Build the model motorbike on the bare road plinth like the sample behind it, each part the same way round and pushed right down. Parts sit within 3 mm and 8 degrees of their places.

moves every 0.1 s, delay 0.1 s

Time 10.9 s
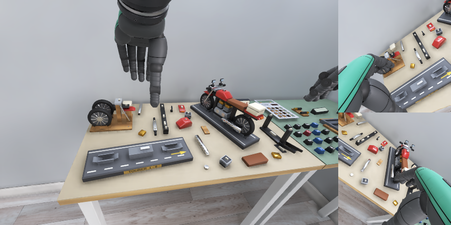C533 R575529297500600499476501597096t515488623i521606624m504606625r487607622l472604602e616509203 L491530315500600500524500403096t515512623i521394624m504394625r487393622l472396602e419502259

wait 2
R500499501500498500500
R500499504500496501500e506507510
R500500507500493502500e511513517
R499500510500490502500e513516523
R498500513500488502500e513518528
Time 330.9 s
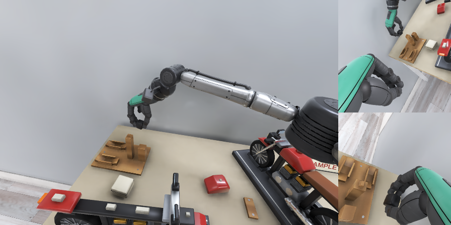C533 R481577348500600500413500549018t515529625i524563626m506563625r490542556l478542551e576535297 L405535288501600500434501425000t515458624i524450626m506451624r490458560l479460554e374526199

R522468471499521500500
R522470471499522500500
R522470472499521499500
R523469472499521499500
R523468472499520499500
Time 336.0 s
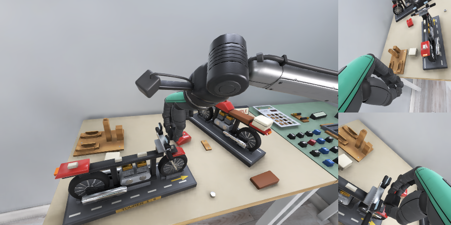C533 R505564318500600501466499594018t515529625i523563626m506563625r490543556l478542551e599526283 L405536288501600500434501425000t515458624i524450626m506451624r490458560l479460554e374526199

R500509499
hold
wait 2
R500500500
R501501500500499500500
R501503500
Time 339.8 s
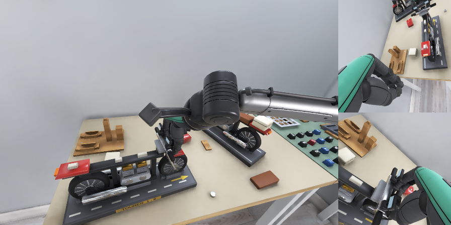C533 R505572318499600502465498594022t515527625i523564626m506564625r490543556l478542551e600529283 L405536288501600500434501425000t515458624i524450626m506451624r490458560l479460554e374526199

Rt500495500i500506500m500506500r500499501l500499501
Ri500506499m500506500r500500503l500500503
Rt500497500i501505500r500499504l500499504
Ri501502500m501501501r500497505l501498506
R500499500t501501500r500498506
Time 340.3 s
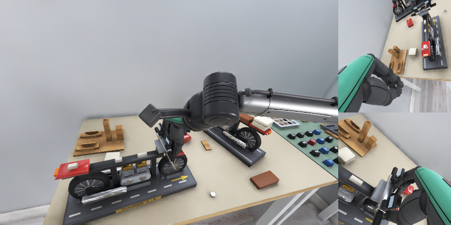C533 R505573318499600502465498594033t514522625i524570625m506570625r490541560l478541555e600529283 L405536288501600500434501425000t515458624i524450626m506451624r490458560l479460554e374526199

R500492500l500499502
R500485499r500501503l500500502
R500482499r500500502
R501484500t500503500i500497500m500497500l501499502
R502490500499500499500t500506500i500495500m500494500
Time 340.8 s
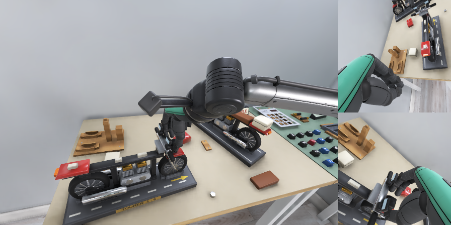C533 R505566318499600502465498594031t515524625i524570625m506569626r490540566l478539559e600527283 L405536288501600500434501425000t515458624i524450626m506451624r490458560l479460554e374526199

R504497499498500498500i500495500
R503500499t500505500i500495500m500494500
Rt500505500i500495500m500494500
Ri500495500m500494500
Rt500505500i500494500m500494500
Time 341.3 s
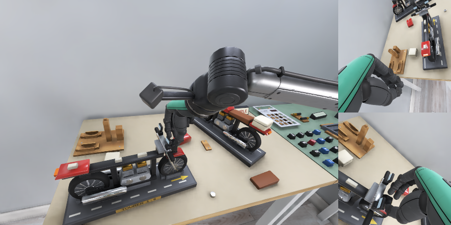C533 R506565318501600500465500594013t515532625i524561626m506559626r490540566l479539560e600527283 L405536288501600500434501425000t515458624i524450626m506451624r490458560l479460554e374526199

Rt500505500i500494500m500494500
Rt500505500i500494500m500494500
Rt500505500i500494500m500495500
Rt499505500i500494500
Rt499505500
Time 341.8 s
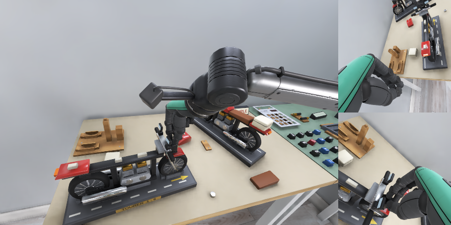C533 R506565318501600500465500594000t515539625i524553626m507551626r490540566l479539560e600527283 L405536288501600500434501425000t515458624i524450626m506451624r490458560l479460554e374526199

Rt500504499i499496499m500497499l500500499
Rt501508497i498495498m499495498r500500498l500501498
Rt501509496m499495497r500500497l501500497
R500502500t500504499i500499499m500498499r500500497l501500497
R500505500i500498499r500500497l500500498
R500507500t501504499l500501498
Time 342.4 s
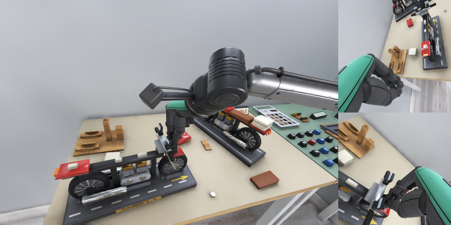C533 R506566318501600500465500594000t515541624i524550625m506550625r490540563l479539557e600527283 L405536288501600500434501425000t515458624i524450626m506451624r490458560l479460554e374526199

R500508499r500501498
R500510499499500500500t501510496i499496498m499497498
R500513500t502517493i498492497m499493496
R500515500t503522491i497491496m499491495r499501498l500501498
R500516500r499500497
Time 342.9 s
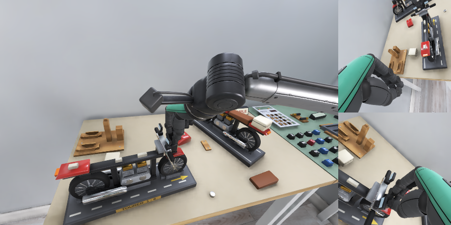C532 R506567319500600501465499594000t514543624i524548625m506549624r490541560l479540555e600528284 L405536289501600500434501425000t515458624i524450626m506451624r490458560l479460554e374526200

R500517501r500501497l500501498
Rl500501498
R500518501r500501498
hold
Rr499501499l500500499
hold
Rr500501499
hold
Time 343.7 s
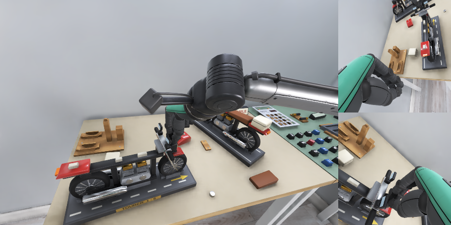C532 R506566319500600502465499594000t514543623i523548624m506549624r490543556l478542551e599528284 L405536289501600500434501425000t515458624i524450626m506451624r490458560l479460554e373526200

hold
R500511501
R500503501499500500500t504519492
R500492501t503511495i499499499m500499498r500499501l500499501
R501481502t501489500i502516502m501516501r500498504l501499504
R505477515502498499500t500470501i503530501m500529501r500498508l500499505
R510483532502497498500t500466502i501530501m500524502r500499505l501498507
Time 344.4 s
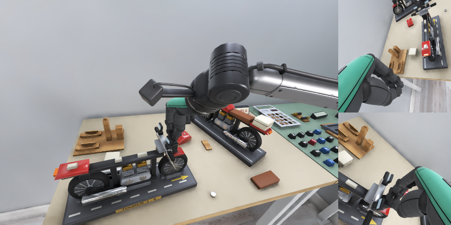C533 R507560320501600502464499593015t515534624i525563626m507564625r490541560l478541554e599526283 L405535288501600500434501425000t515458624i524450626m506451624r490458560l479460554e374526199

R513491547501496497500i499520499m499519500e498498501
R515498554501496495500i498508499r500500502
R516502555502495495500
R516506554503495495500m500502500r500500502l500500501
R514516550503495495500r500500502
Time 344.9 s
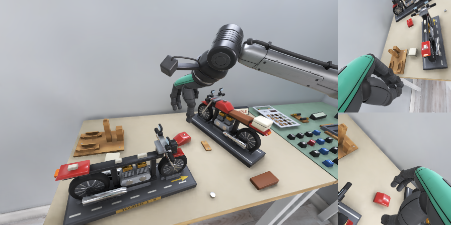C533 R514559345508600503457501590058t515510625i524583625m506583625r490541564l479539559e596528286 L405536289501600500434501425000t515458624i524450626m506451624r490458560l479460554e374526199

R512531542503495495500e492507507
R508545528503496496500
R504554514503497497500
R501556505
R501551500
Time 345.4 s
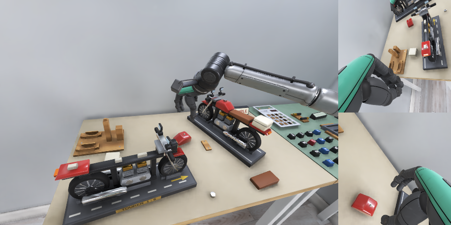C533 R519582362515599508451501587058t515510625i524583625m506583625r490541566l478539560e594535288 L405536288501600500434501425000t515458624i524450626m506451624r490458560l479460554e374526199

R500540499
R500530499e499507501
R499518500
hold
hold
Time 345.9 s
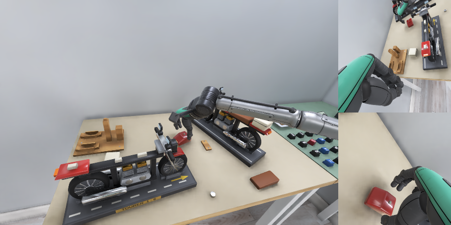C533 R519596361515599508451500587058t515510625i524583625m506583625r490541566l478539560e594539288 L405536288501600500434501425000t515458624i524450626m506451624r490458560l479460554e374526199

hold
hold
R501509499500499499500
R501517498
R500519499
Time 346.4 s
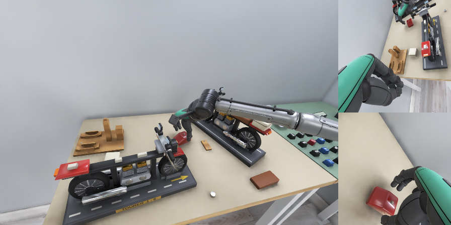C533 R519600361516598508450501587058t515510625i524583625m506583625r490541566l478539560e594540288 L405536288501600500434501425000t515458624i524450626m506451624r490458560l479460554e374526199

R500515500
R500509500
R500503499
hold
Rt500502500i500497500m500497500
Rt500504500i500495500m500495500
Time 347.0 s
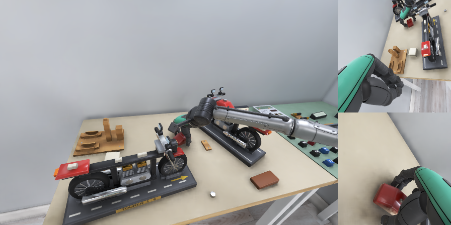C533 R519603361516598508450501587058t515510625i524583625m506583625r490541566l478539560e594542288 L405536288501600500434501425000t515458624i524450626m506451624r490458560l479460554e374526199

Rt500505500i500495500m500495500
Rt500504500i500495500m500495500
Rt500504500i500495500m500495500
Rt500504500i500495500m500495500
Rt500504500i500495500m500495500
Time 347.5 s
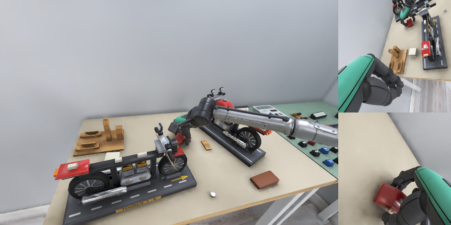C533 R519603361516598508450501587043t515516625i524574625m506575625r490541566l478539560e594542288 L405536288501600500434501425000t515458624i524450626m506451624r490458560l479460554e374526199

Rt500505500i500495500m500495500
Rt500500499i500495500m500495500
Rt500506499i500498499m500498499
Rt501516497i499495498m500495498r500500498l501500498
Rt502525495i499492498m500492497r500500497
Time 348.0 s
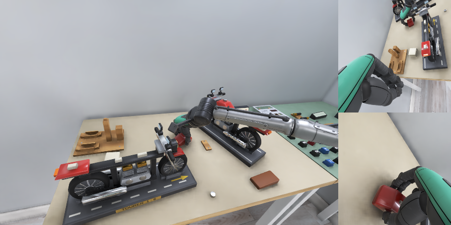C533 R519603361516598508450501587039t515517624i524571625m506571625r490541566l478539560e594542288 L405536288501600500434501425000t515458624i524450626m506451624r490458560l479460554e374526199

Rt502524495i499489498m500490497l501500497
Ri499488497m499489496r500500497
R500498500t501523494r500500497l501500497
R500493500i498488497r500500497
R500487500r500500497l500500498
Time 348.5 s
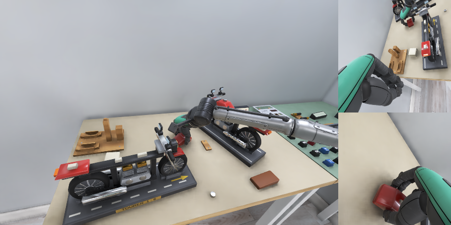C533 R519603361516598508450501587036t515520624i524571625m506571625r490540561l479539556e594541288 L405536288501600500434501425000t515458624i524450626m506451624r490458560l479460554e374526199

R500483499l500500498
R500481499r500501497l500500498
R500487500
Rl500501499
hold
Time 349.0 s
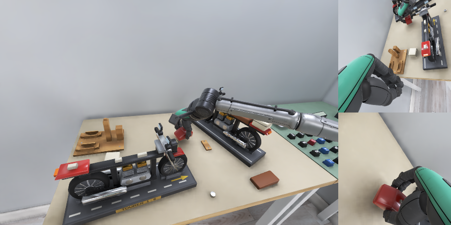C533 R519596361516598508450501587036t515520624i523571625m506571625r491541557l479539553e594539288 L405536288501600500434501425000t515458624i524450626m506451624r490458560l479460554e374526199

Rr499501499l500501499
R500497500
R500488500
R500476500r500501499l500501499
R500462499e501485499
R500451499e500481499
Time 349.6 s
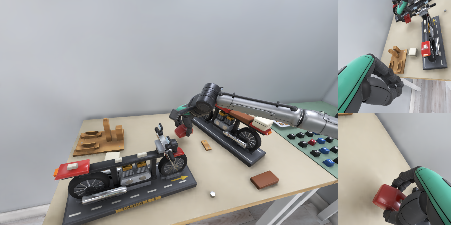C533 R519586361516598509450500587036t515520624i523571625m506571625r490542556l478541551e595536288 L405536288501600500434501425000t515458624i524450626m506451624r490458560l479460554e374526199

R500444500e499481499
R500441500e496479500
R499440498
R497441495500502500500
R491447486500503500500
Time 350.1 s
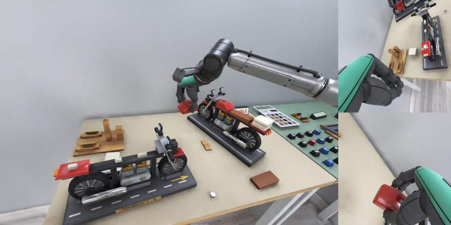C533 R519559361516598509450500587036t515520624i523571625m506571625r490543556l478541551e592526288 L405536288501600500434501425000t515458624i524450626m506451624r490458560l479460554e374526199

R483455475500504500500
R474470463500504500500e489482502
R469485455499504499500e489484501
R467494452499504500500e487485502
R467499452499505500500
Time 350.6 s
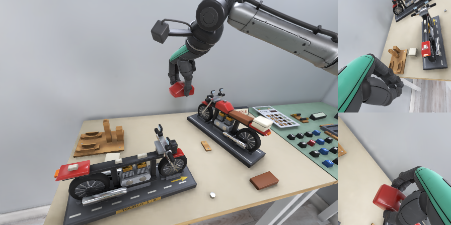C533 R505542340516598507457500590036t515520624i523571625m506571625r490543556l478541551e586517289 L405536289501600500434500425000t515458624i524450626m506451624r490458560l479460554e374526200

R467500451500504500500
R468502451500504500500
R470512454499504500500
R472523460499503500500
R481535473499502500500e484504507
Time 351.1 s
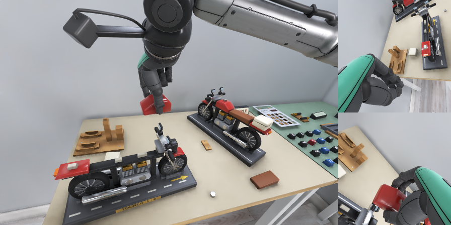C533 R489547316517598507464500593036t515520624i523571625m506571625r490543556l478541551e574512292 L405536288501600500434501425000t515458624i524450626m506451624r490458560l479460554e374526200

R490540485e491509506
R496535494e496510505
R499525498500500500500
R500513499
hold
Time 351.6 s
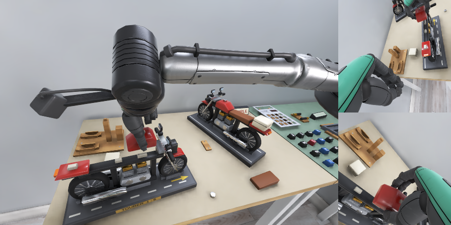C533 R486563312517598506465500594036t515520624i523571625m506571625r490543556l478541551e572517295 L405536289501600500434501425000t515458624i524450626m506451624r490458560l479460554e373526199

hold
hold
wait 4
R501499500
hold
R500499500
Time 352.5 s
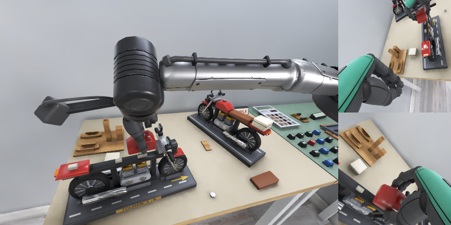C533 R486563312517598506465500594036t515520624i523571625m506571625r490543556l478541551e572517295 L405536289501600500434501425000t515458624i524450626m506451624r490458560l479460554e374526199

hold
R500502499
R500507499500500501500
R500510499
R501510500
R501507500
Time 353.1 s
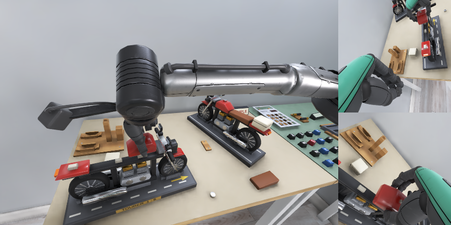C533 R486566312516598506465500594036t515520624i523571625m506571625r490543556l478541551e572519295 L405536289501600500434501425000t515458624i524450626m506451624r490458560l479460554e374526199

hold
Rt500523495l500501500
hold
hold
R500500500
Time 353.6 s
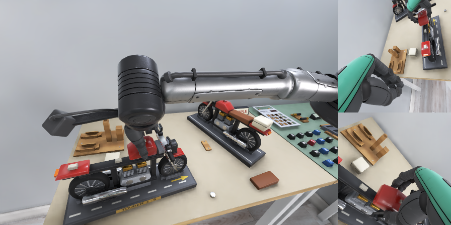C533 R486568312516598506465500594036t514520624i523571625m506571625r490543556l478542551e573519295 L405536289501600500434501425000t515458624i524450626m506451624r490458560l479460554e374526199

R500502500
R500503500
R500503499
R500503499t502524494
R500503500
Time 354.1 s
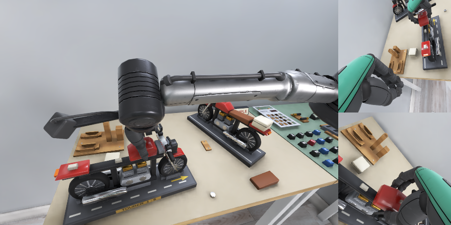C533 R486569312516598506465500594036t514520624i523571625m506571625r490543556l478542551e572520295 L405536289501600500434501425000t515458624i524450626m506451624r490458560l479460554e374526199

R500503500
R500503500
hold
R500502500
R500502500499500500500
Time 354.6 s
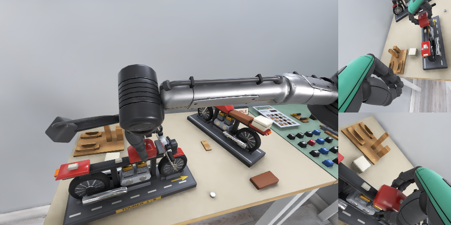C533 R486570312516598506465500594036t514520624i523571625m506571625r490543556l478542551e572521296 L405536289501600500434501425000t515458624i524450626m506451624r490458560l479460554e374526199

hold
hold
R500503500t504533489i499484496m500485495
R501506500t505536487i499482495m500483494
R501508500t505537487
R500510500i498482495
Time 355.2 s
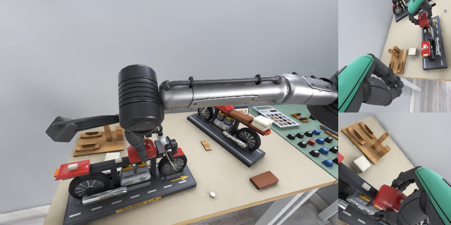C533 R486571312516599506466500594036t514520624i524571625m506571625r490543556l478542551e572521296 L404536289501600500434501425000t515458624i524450626m506451624r490458560l479460554e373526200

R500511500
R500510500
R500509500
R500510500
R500510500
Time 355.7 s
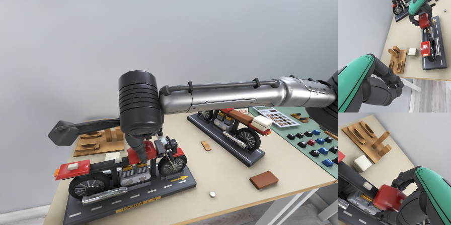C533 R486572312516599506466500594035t514520624i524571625m506571624r490543556l478542551e572522296 L404536289501600500434501425000t515458624i524450626m506451624r490458560l479460554e373526200

R500510500
R500511500
R500512500
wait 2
R500506500499500500500
R500502500500500500500t504528492i499487497m500487496
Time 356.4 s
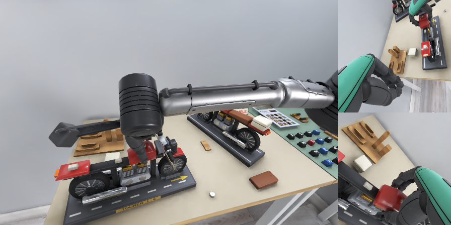C533 R486573312516599506466500594035t513520624i524570625m506571624r490543556l478542551e572522297 L404536289501600500434501425000t515458624i524450626m506451624r490458560l479460554e373526200

R500502500t501510498i499495499m500495499
Rt500499500i500501500m500501500
Rt500499500
Rt500499500i500502500m500502500
R500501500t500499500i500502500m500502500
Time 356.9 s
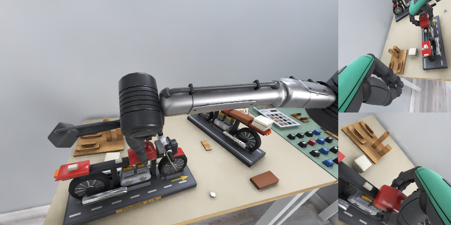C533 R486573312516599506466500594040t513517624i524572625m506573625r490543556l478542551e572522296 L405536289501600500434501425000t515458624i524450626m506451624r490458560l479460554e374526199

Rt500495500i500506500m500506500r500499502l500499501
Rt501495500i500506500r500497503l501498504
Rt501497500r500498506
Rt501500500m500502500r500499504l501498505
R500498500t501501500r500500503
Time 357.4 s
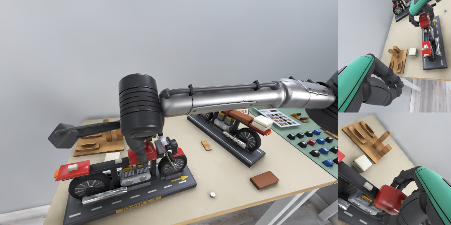C533 R486573312516599506466500594051t514513624i524579625m506579625r490540561l478540555e572522296 L405536289501600500434501425000t515458624i524450626m506451624r490458560l479460554e374526199

R500488500i500501500r500500502l500499504
R500475500t501499500i500503500m500502500r500500502l500500502
R501461500r500500502l501500502
R504451500r500500502l501500501e502480493 Le500501500
R515448503r500500502e512479489
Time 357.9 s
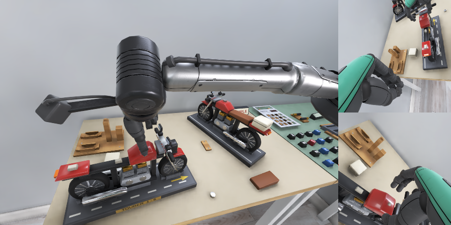C533 R487554312516599506466500594054t515512624i524581625m506581625r490540565l479539559e573516294 L405536288501600500434501425000t515458624i524450626m506451624r490458560l479460554e374526199

R528453506r500500502
R544467509
R555484511499500501500
R560494512499501502500
R560499511498501503500
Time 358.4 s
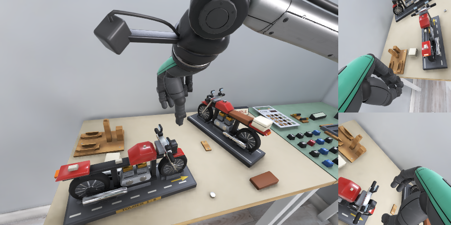C533 R510543317514599505466500594054t515512624i524581625m506581625r490540566l479539559e594518284 L404536289501600500434501425000t515458624i524450626m506451624r490458560l479460554e374526199

R560500507498501504500
R560500504498501505500
R561499502498501505500
R561500500497502505500
R561500498498501505500
